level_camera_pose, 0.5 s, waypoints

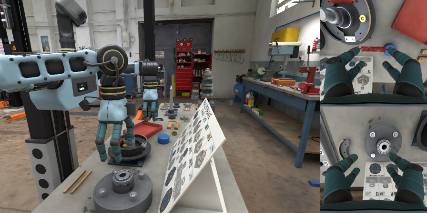R -113 216 409, 0 100 0, 15 0 99, 69, tips 19 -42 131, 19 43 131, -19 42 131, -19 -43 131. L -44 249 777, 0 100 -1, 15 1 99, 61, tips 19 38 131, 19 -38 131, -19 -29 131, -19 30 130. Base. Camera 1258, 0 25 97, 100 1 0
R472554352500600500515500599069t500500500i500500500m500500500r500500500 L489562444500600499515501599061t500500500i500500500m500500500r500500500 B500500500

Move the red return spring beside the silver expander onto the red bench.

R472554352500600500515500599068 L502567477500600500515500599046t500493499i500510499m500501499r500499500
